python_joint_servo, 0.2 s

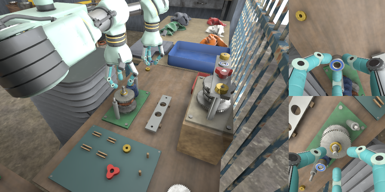R joints 107 24 -88 124 -107 109 58, 358 -61 153, 0 0 -100, -99 -12 0, 44, tips 0 -30 146, 26 15 146, -26 15 146. L joints 98 41 -82 123 -119 120 50, 397 162 132, 0 -1 -100, 99 12 0, 22, tips 0 19 146, 17 -9 146, -17 -9 146. Torso joints 260. Base. Camera 620 -465 494, -29 69 -66, 93 37 -2
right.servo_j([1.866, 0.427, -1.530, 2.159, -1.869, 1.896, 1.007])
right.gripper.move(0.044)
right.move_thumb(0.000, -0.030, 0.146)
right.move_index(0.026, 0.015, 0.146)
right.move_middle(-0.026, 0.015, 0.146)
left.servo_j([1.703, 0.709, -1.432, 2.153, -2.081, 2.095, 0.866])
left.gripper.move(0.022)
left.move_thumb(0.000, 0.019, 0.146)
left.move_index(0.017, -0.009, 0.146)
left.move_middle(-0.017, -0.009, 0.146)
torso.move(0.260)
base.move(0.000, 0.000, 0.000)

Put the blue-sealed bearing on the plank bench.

right.servo_j([1.861, 0.416, -1.530, 2.153, -1.874, 1.890, 1.014])
right.move_thumb(0.000, -0.029, 0.146)
right.move_index(0.025, 0.015, 0.146)
left.servo_j([1.652, 0.856, -1.493, 2.161, -2.133, 2.032, 0.750])
left.gripper.move(0.008)
left.move_thumb(0.000, 0.008, 0.141)
left.move_index(0.003, -0.001, 0.138)
left.move_middle(-0.002, -0.001, 0.138)
base.move(0.000, 0.000, 0.001)
